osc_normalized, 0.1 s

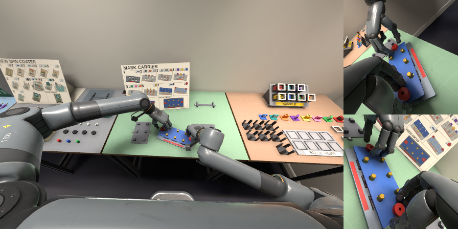R 418 -97 46, 0 -1 -100, 96 27 0, 34, tips 16 22 124, 26 72 125, 6 72 125, -13 40 66. L 482 70 47, 0 1 -100, 17 99 1, 33, tips 16 -22 123, 26 -72 125, 6 -72 124, -13 -40 66. Base. Camera 126 2 620, 62 2 -78, 3 -100 0

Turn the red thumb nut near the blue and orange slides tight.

[0.000, 0.000, -0.003, -0.005, -0.005, 0.247, 0.30, 0.000, 0.000, 0.000, 0.000, 0.000, 0.000, 0.000, 0.000, 0.000, 0.000, 0.000, 0.000, -0.006, -0.007, 0.005, 0.001, -0.006, 0.249, 0.30, 0.000, 0.000, 0.000, 0.000, 0.000, 0.000, 0.000, 0.000, 0.000, 0.000, 0.000, 0.000, 0.000, 0.000, 0.000]
